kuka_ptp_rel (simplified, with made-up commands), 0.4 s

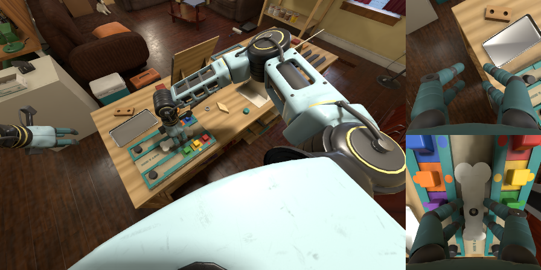R joints 90 26 -112 103 -95 68 69, 416 -59 69, 0 1 -100, -99 -16 0, 30, tips 19 -23 130, 19 24 131, -19 24 131, -19 -22 131. L joints 103 69 -113 106 -98 54 -68, 543 301 165, 40 -13 -90, -31 -95 0, 32, tips 19 24 131, 19 -23 131, -19 -24 131, -19 24 131. Torso joints 825. Base. Camera 112 -29 606, 42 -23 -88, -47 -88 0

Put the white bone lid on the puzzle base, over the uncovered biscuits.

R: PTP_REL {A1 -1.02, A2 -0.48, A3 -0.50, A4 -0.79, A5 -0.89, A6 -0.77, A7 0.08}
R: GRIP(15.2)
L: GRIP(32.1)
